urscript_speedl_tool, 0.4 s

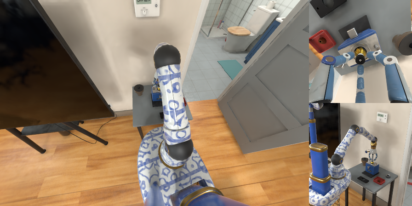R 44 637 609, 0 100 0, -67 1 74, 37, tips 0 -26 146, 23 13 147, -23 13 147. Base. Camera 1477, 0 83 56, 100 0 0

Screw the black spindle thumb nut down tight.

speedl(in_tool([0.002, 0.000, -0.001, 0.01, -0.01, -2.02]), a=5)
rq_move(208)
set_thumb([0.000, 0.009, 0.000])
set_index([-0.013, -0.008, 0.000])
set_middle([0.013, -0.008, 0.000])
set_base([0.000, 0.000, 0.000])
